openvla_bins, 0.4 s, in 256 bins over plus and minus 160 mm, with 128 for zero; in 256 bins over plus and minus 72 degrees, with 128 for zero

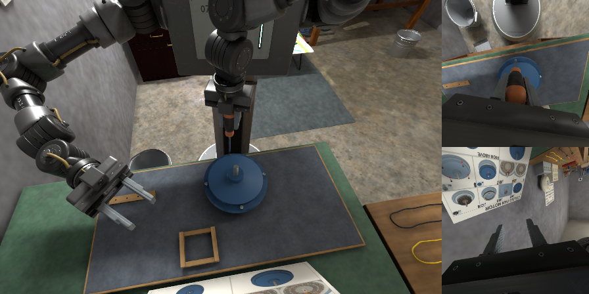R -154 119 411, 86 44 -27, 51 -71 48, 46. L 23 -66 601, 4 58 82, 96 19 -18, 29. Base. Camera 672, -4 -58 -81

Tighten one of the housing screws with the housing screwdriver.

128 128 128 128 128 128 108 128 128 128 125 83 66 0 128 128 128
